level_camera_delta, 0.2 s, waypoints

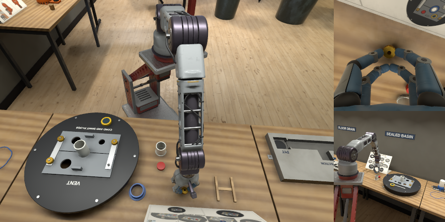R 95 808 286, 0 100 0, -96 0 -26, 21, tips 18 -18 146, 18 19 146, -18 6 142, -18 -7 142. Base. Camera 836, 2 75 66, 100 -3 0

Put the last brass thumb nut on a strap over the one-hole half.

R476486504500465500485t500512496i500483494m500496498r500504498 B500500500
